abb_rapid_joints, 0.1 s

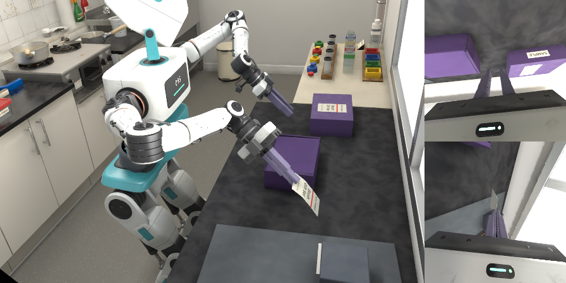R joints 106 51 -107 119 -136 81 -8, 582 -276 160, 74 -26 -62, 64 0 77, 0. L joints 118 49 -118 132 54 -71 95, 509 192 139, 69 3 -72, -5 100 -1, 24. Torso joints 287. Base. Camera 674 -1188 832, -29 81 -51, 95 29 -8
T_ROB_R: MoveAbsJ [106.2,51.3,-107.2,119.2,-135.8,81.2,-8.2], vmax, fine, tool0;
T_ROB_R: g_MoveTo 0.1;
T_ROB_L: MoveAbsJ [118.4,48.7,-118.0,131.8,53.8,-70.9,94.8], vmax, fine, tool0;
T_ROB_L: g_MoveTo 23.7;
Set_torso [287.0];
Set_base [0.0,0.0,0.0];

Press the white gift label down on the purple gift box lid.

T_ROB_R: MoveAbsJ [105.3,39.9,-105.4,119.1,-133.4,88.6,-0.3], vmax, fine, tool0;
T_ROB_R: g_MoveTo 0.0;
T_ROB_L: MoveAbsJ [118.1,48.0,-116.8,127.8,59.4,-67.1,90.7], vmax, fine, tool0;
T_ROB_L: g_MoveTo 0.0;
Set_torso [287.8];
